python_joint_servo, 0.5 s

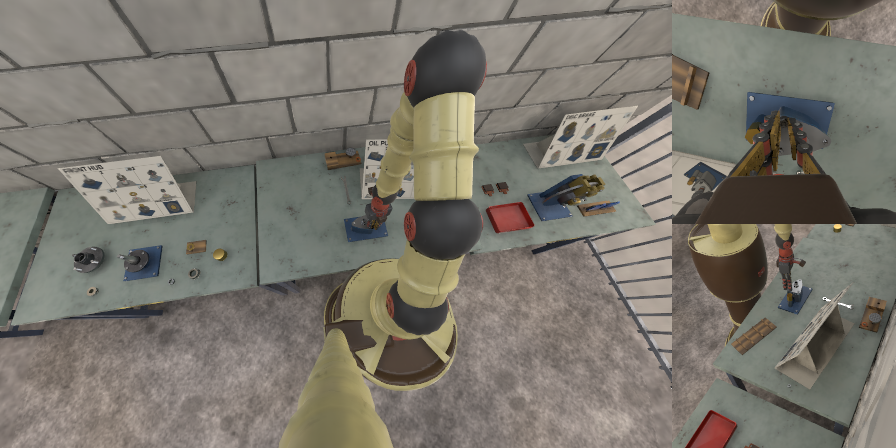R joints 4 31 19 131 131 0 33, 381 -23 102, -1 0 -100, -20 98 0, 12. Torso joints 408. Base. Camera 33 184 1024, 37 -5 -93, -12 -99 0
arm.servo_j([0.065, 0.539, 0.330, 2.279, 2.290, -0.005, 0.582])
arm.gripper.move(0.012)
torso.move(0.408)
base.move(0.000, 0.000, 0.000)

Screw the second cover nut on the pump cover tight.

arm.servo_j([0.062, 0.518, 0.355, 2.269, 2.057, -0.007, 0.472])
arm.gripper.move(0.027)
